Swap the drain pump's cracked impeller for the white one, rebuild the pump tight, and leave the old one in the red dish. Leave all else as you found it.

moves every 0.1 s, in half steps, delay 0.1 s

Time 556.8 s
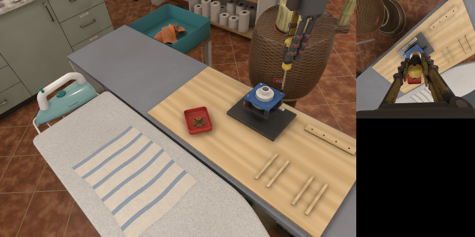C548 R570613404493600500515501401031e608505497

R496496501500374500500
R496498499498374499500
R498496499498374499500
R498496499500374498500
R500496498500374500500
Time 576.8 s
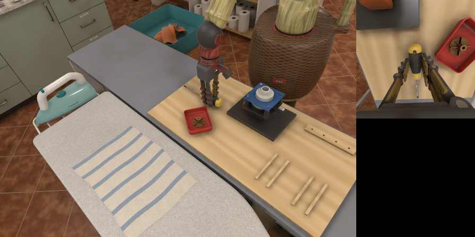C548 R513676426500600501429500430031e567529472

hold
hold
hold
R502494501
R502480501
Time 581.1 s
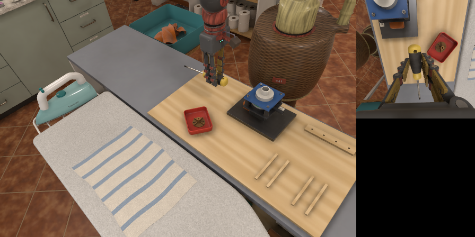C548 R519644420502600497428499431032e581516482

R603470399487498487500
R605482397486500485500
R605482397486500485500
R605482399486500485500
R605482399484500485500
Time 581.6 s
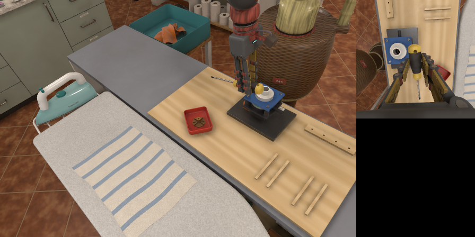C548 R543636395512599488428500430032e588515478

R605482399484500485500
R603482399484498485500
R603482399484498485500
R603486399484500485500
R598500404482500484500
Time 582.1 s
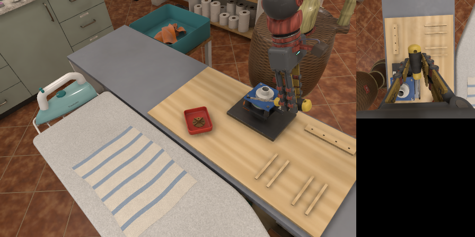C548 R569633370523594477429500430032e593517470

R589518415479500480500
R557554445476500475500
R525580474473500474500
R500582500476502479500
R490562509485502487500
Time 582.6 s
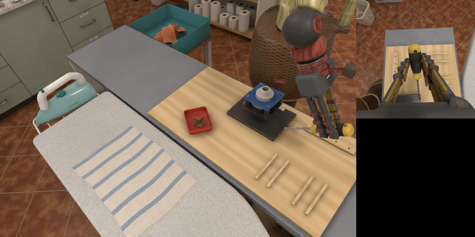C548 R587642352539584462429500429032e592524460

R485544516
R484536520500500500500
R483512523508500506500
R479482524516500515500
R470458530522500523500
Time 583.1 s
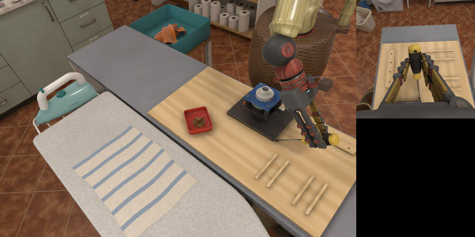C548 R584654355543579457429500430032e588529457

R465454541527500528500
R458456547532500531500
R451462551535500533500
R447470554537500534500
R446478556535500533500
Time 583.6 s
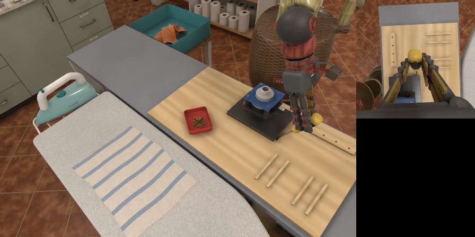C548 R576645363525594475429500430031e593521462

R449488553530500530500
R459496545524500525490
R475502526516500515500
R491504513508500506500
hold
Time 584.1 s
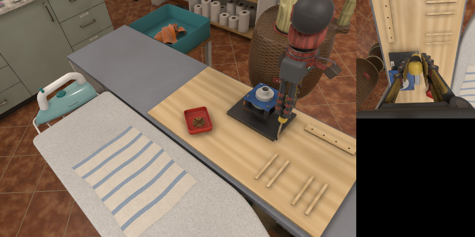C548 R564640374501600499429499430031e595519462

hold
hold
hold
hold
R503484503502482500500
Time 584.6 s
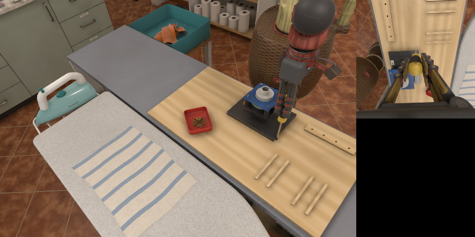C548 R564640374500600499429499430031e595519461

R504466501502460500500
R504446501500430500500
R503440505498408500500
R502438510498390500500
R499444515500384500500
